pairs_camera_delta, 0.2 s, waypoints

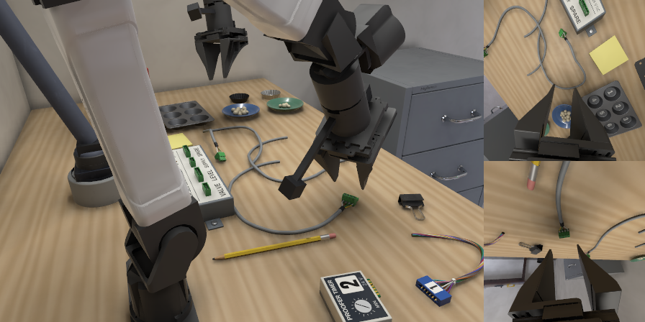R 161 27 571, 39 53 75, -79 -23 57, 42. L -52 -186 803, 14 97 21, -90 3 44, 32. Camera 1103, -5 -89 -45

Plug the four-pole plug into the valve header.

R: position x=+0 y=+1 z=+3 rotation rx=+1.1 ry=+0.4 rz=+0.0 | L: position x=+0 y=+0 z=+0
